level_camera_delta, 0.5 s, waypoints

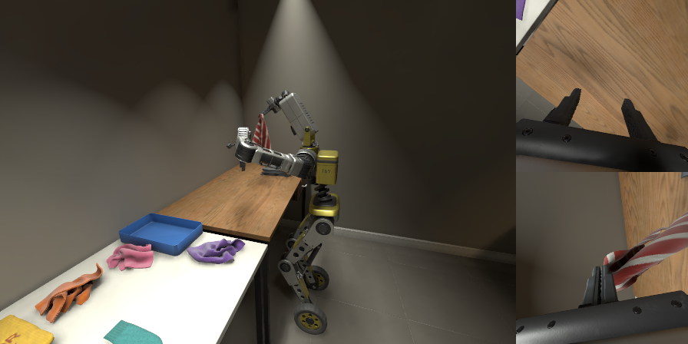R 44 55 1712, -77 58 27, 54 82 -19, 2. L -104 348 1242, -7 100 -1, -21 -1 98, 66. Base. Camera 1430, -1 29 96, 100 3 0

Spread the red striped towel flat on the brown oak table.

R494511453497500491500 L507500492518482480500
